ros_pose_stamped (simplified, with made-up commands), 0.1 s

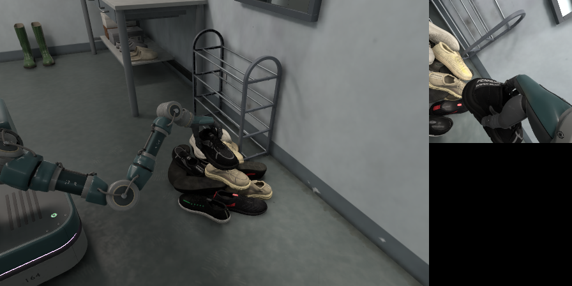R 723 -230 415, 28 -31 -91, 96 14 24, 63, tips 29 1 125, 21 81 128, 3 76 126, -14 75 122, -28 70 109. Base. Camera 178 -1011 1057, 48 67 -57, 82 -57 2
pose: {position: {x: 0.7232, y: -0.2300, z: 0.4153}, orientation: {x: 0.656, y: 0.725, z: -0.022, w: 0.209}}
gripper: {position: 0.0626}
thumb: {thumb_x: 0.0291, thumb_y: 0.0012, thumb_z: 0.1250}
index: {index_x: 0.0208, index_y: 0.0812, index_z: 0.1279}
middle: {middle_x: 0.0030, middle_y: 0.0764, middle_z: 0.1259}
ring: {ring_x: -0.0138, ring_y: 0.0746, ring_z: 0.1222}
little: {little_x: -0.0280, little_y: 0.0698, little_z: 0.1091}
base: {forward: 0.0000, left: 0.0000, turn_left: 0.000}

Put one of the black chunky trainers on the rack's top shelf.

pose: {position: {x: 0.7231, y: -0.2370, z: 0.4233}, orientation: {x: 0.678, y: 0.706, z: -0.028, w: 0.204}}
gripper: {position: 0.0476}
thumb: {thumb_x: 0.0163, thumb_y: 0.0445, thumb_z: 0.1199}
index: {index_x: 0.0208, index_y: 0.0750, index_z: 0.1278}
middle: {middle_x: 0.0037, middle_y: 0.0646, middle_z: 0.1236}
ring: {ring_x: -0.0120, ring_y: 0.0631, ring_z: 0.1194}
little: {little_x: -0.0257, little_y: 0.0644, little_z: 0.1088}
